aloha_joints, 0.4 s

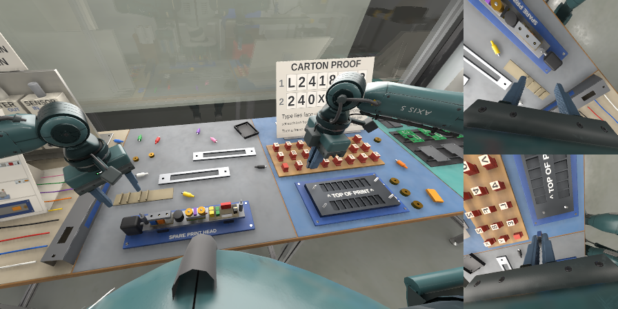R joints 91 63 -94 112 -90 88 -41, 419 -285 933, 0 -1 -100, -100 0 0, 7. L joints 94 58 -100 118 91 -82 -89, 396 222 920, -1 -4 -100, -52 86 -3, 58. Torso joints 377. Base. Head -8 45. Camera 110 -11 1308, 70 -10 -71, -14 -99 0
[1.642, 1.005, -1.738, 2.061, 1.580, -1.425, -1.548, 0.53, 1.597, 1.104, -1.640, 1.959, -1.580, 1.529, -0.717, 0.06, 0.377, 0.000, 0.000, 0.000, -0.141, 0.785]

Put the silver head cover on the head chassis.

[1.666, 1.206, -1.765, 1.899, 1.578, -1.466, -2.399, 0.63, 1.605, 1.104, -1.636, 1.959, -1.572, 1.539, -0.718, 0.00, 0.371, 0.000, 0.000, 0.000, -0.140, 0.785]
